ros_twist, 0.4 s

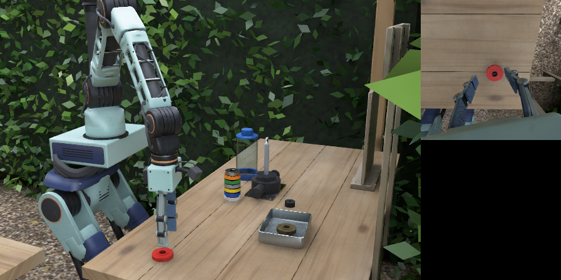R 410 -325 829, 0 1 -100, 19 -98 -1, 72. Base. Camera 877 -1240 1344, -34 90 -26, 93 35 -1

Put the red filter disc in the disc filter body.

twist: {linear: {x: -0.018, y: -0.015, z: -0.019}, angular: {x: 0.00, y: 0.00, z: 0.00}}
gripper: {position: 0.072}
cmd_vel: {linear: {x: 0.000, y: 0.000}, angular: {z: 0.000}}
